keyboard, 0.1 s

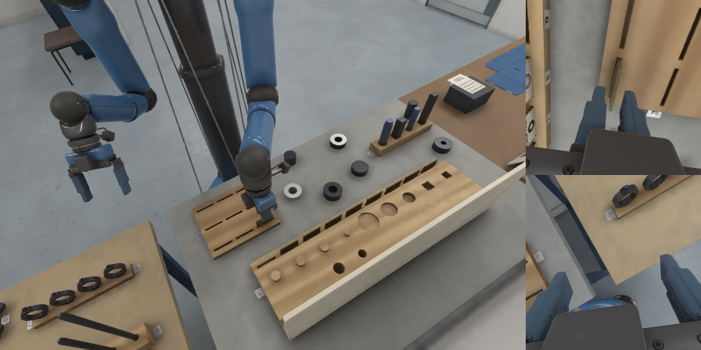R -475 555 405, 7 87 -49, -99 0 -15, 94. L -73 682 390, -1 100 0, -48 0 88, 18. Base. Camera 760, -9 79 61, 99 11 0

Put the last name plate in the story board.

L> f1
